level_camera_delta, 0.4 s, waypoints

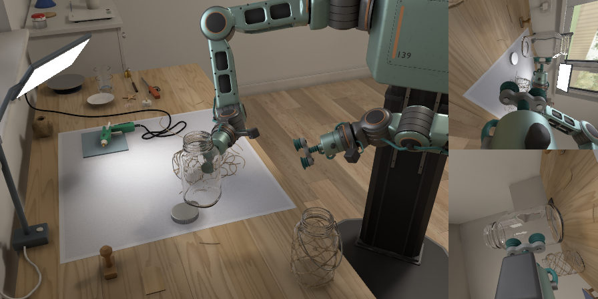R -55 580 897, -32 -1 -95, 1 100 -1, 0. L 166 565 892, -89 43 13, -37 -86 35, 40. Camera 777, -1 52 85, 100 2 0

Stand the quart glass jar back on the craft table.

R416506477500551501500 L511486495478516469500
